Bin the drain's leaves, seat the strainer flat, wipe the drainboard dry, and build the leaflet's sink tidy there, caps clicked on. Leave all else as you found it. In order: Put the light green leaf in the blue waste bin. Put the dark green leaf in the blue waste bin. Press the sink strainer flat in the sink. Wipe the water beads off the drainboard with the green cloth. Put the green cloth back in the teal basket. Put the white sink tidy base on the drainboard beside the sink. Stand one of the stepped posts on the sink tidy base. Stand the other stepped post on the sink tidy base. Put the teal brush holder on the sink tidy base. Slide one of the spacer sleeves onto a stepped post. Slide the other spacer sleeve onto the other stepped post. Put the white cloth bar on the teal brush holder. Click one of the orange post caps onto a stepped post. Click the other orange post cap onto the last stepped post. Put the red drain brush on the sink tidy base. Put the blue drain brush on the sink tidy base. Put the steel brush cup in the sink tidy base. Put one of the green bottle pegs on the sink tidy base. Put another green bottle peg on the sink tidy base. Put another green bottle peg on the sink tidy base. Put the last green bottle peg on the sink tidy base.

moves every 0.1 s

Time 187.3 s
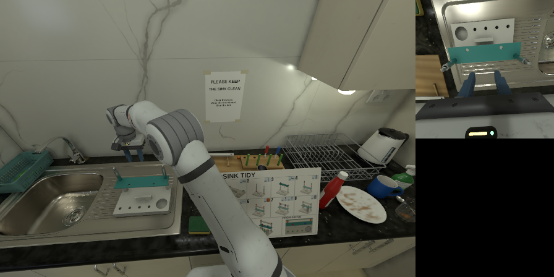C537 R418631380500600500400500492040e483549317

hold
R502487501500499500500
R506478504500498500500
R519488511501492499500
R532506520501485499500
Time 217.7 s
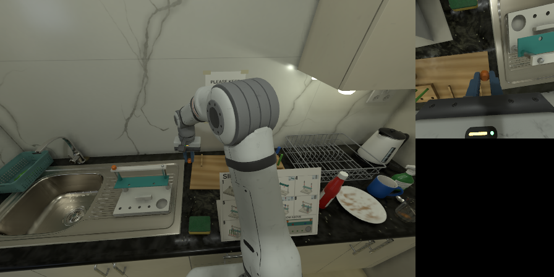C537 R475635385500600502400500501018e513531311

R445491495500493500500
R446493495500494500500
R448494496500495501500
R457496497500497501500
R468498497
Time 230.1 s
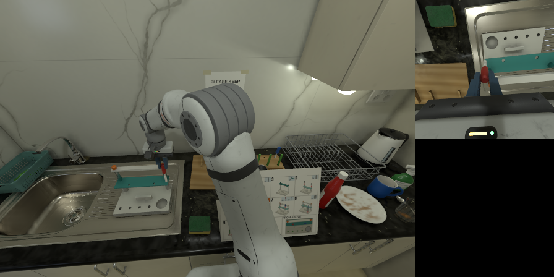C537 R449632371500600500400500494016e502533306

R462498496
R461500496
R461500497
R462500498
R462499498500499501500
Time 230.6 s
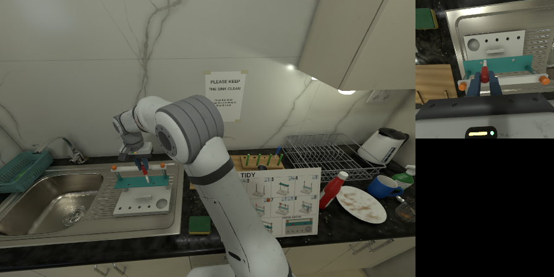C537 R428632369501600501400501493016e491539308

R466500498
R471500498
R476500499
R479500500
R480501502
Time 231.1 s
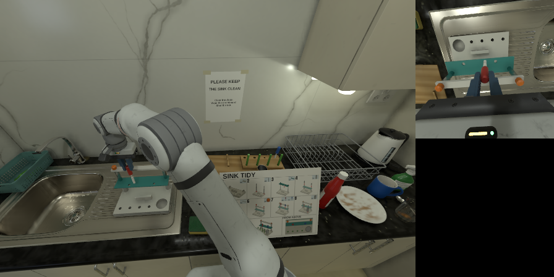C537 R413632368500600501400500492016e481546310

R480501504
R481502505
R483502505
R490502503
R496501501
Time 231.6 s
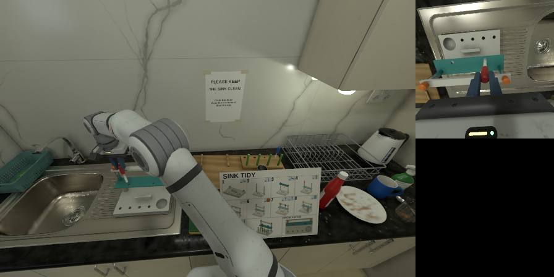C537 R404633370500600501400500492016e475553313

R500499500
hold
R500501501
R500510502501500499500
R500518502
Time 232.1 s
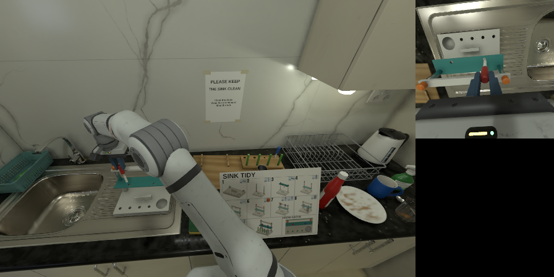C537 R403634371500600501400500492016e474554314

R500518501
R500514501
R501514500
R501518500
R500523500
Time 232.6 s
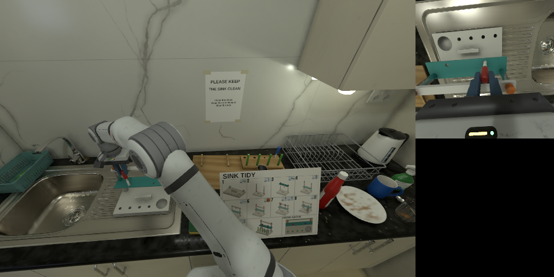C537 R404644371501600502400501492016e473556315

R500526500
R500526500
R500523500
R500514500
hold
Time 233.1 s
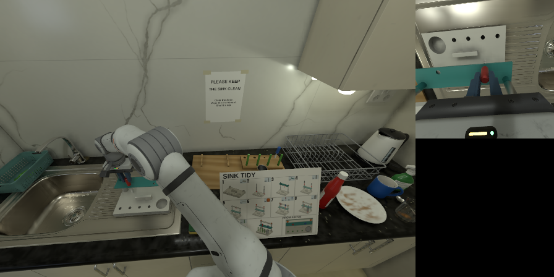C537 R404656371501600502400501492016e471560317

hold
hold
R500501500500500500512
hold
hold
R500500500
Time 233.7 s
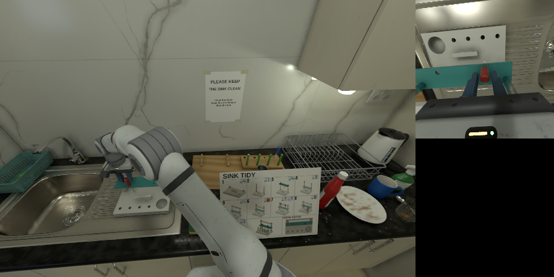C537 R404656371501600502400501492028e471561317

hold
hold
R500484500
R500467500
R501453500
R503449500500500499508
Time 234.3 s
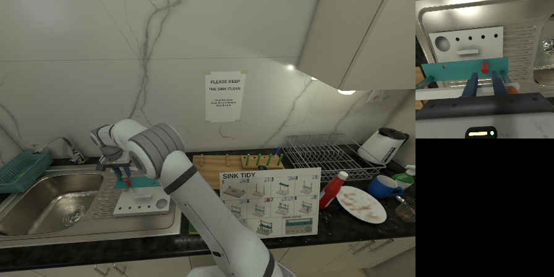C537 R404644371500600502400501492028e473556315

R513452504
R527461508
R542478513
R550495516500501500500
R552505517
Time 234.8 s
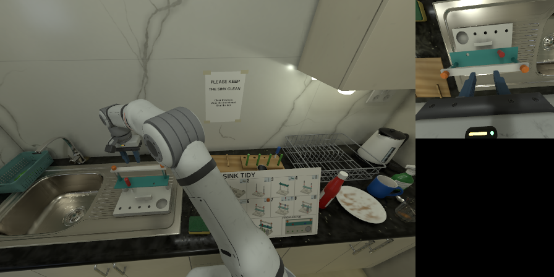C537 R420628376501600502400501493036e485545313

R552507517
R553507517
R553507516500501500500
R553506516
R552506517
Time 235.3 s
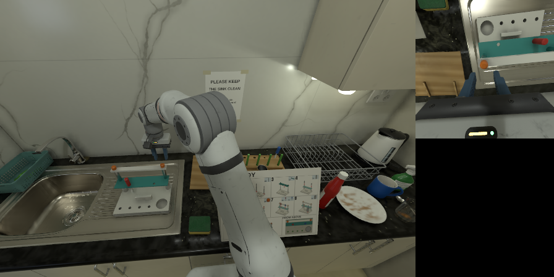C537 R448632385500600502400500494036e499538315

R552507517501501499500
R552507517
R553506516
R553506517
R553507517
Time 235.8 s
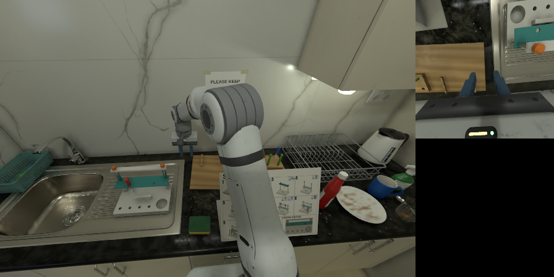C537 R477636395501600503400501495036e511536317

R552507517501501500500
R552507516
R552506516
R553507517
R553507517500501500500
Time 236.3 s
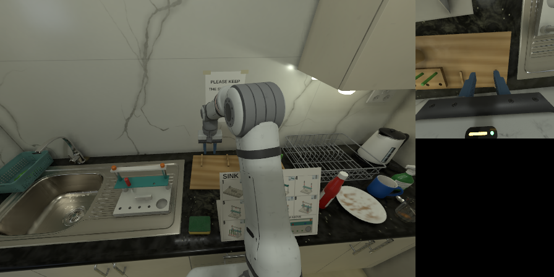C537 R505640404500600503400500495036e522536322

R552506517
R552506516
R552507516
R553507517501501499500
R553507517
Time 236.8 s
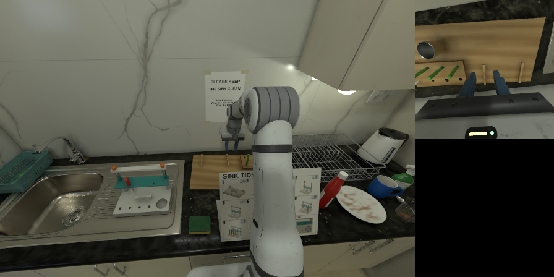C537 R533643413500600503400500497036e534540329

R552506517
R552507516
R552507517500501500500
R553507517
R553506517
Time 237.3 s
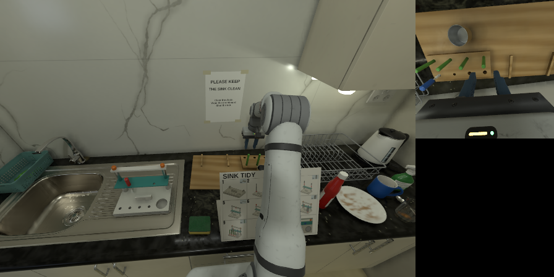C537 R562647423500600503400500498036e547549338

R552506516
R552507516501501499500
R552507517
R553507517
R552506517501500500500
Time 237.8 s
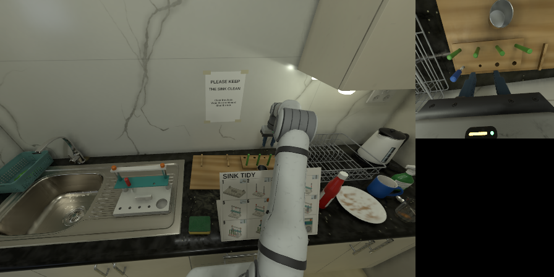C537 R590651432500600504400500499036e561563346

R550506516
R542503513
R531502509
R516500505
hold
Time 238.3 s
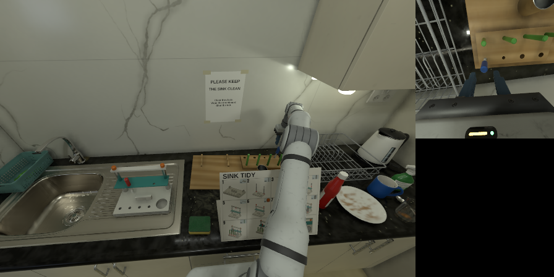C537 R609653438500600504400500499036e572580351

R500499500
hold
R500502500
R500512499501501500500
R499523499
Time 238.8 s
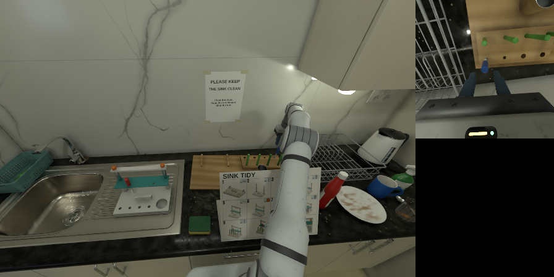C537 R609655438500600505400500499036e572579351

R500526499
R500522500
R500513500
hold
hold
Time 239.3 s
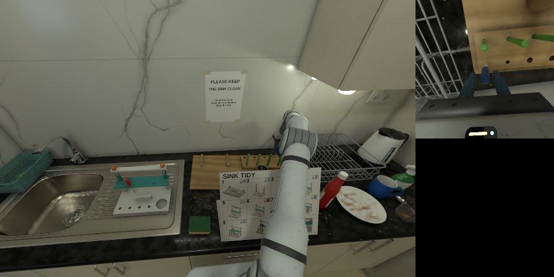C537 R609664438500600505400500500036e572582352

R500499500500500500464
hold
hold
hold
hold
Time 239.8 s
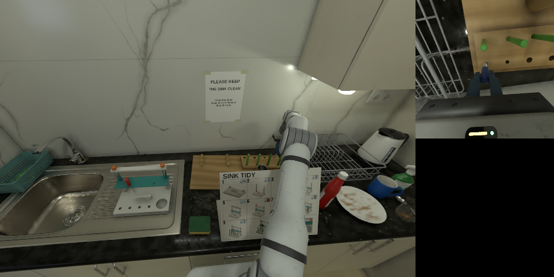C537 R609664438500600505400500500017e572582352

hold
hold
hold
R501487499
R501476499
R501471499
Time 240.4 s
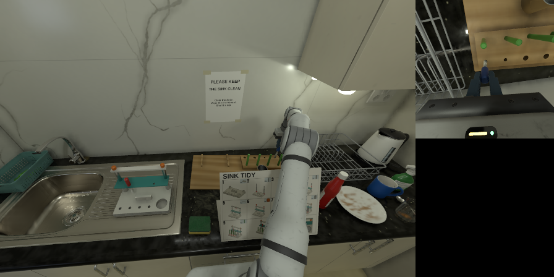C537 R609657438500600506400500500016e572580352

R498476500
R487484499
R477490497
R471493496
R470495496
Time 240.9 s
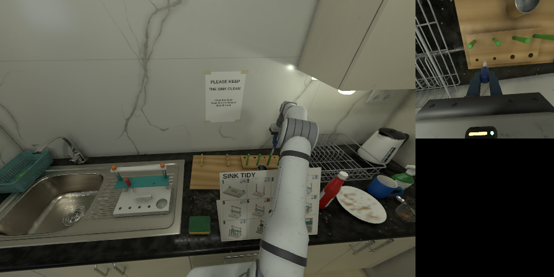C537 R599650437500600506400500500016e567572349

R468496496
R465496496500499500500
R461495496
R458495495
R456495495
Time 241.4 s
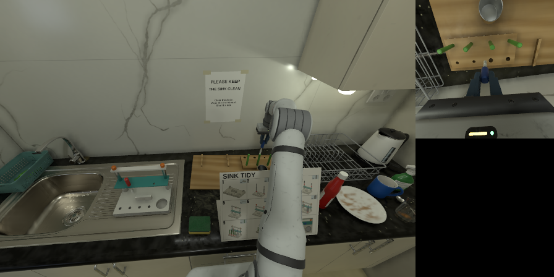C537 R579648434500600506400500499016e557561346

R456494495499499500500
R459494495
R461496495
R463496492
R463496489
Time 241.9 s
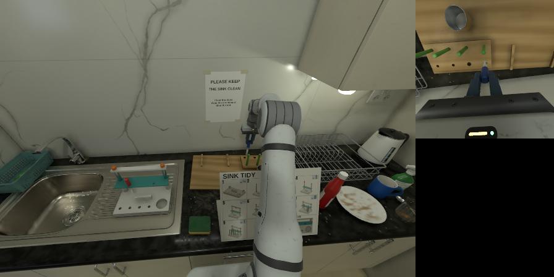C537 R557646431501600505400501498016e546554342

R465495485499499501500
R466496483
R466496481
R465496480
R461495477
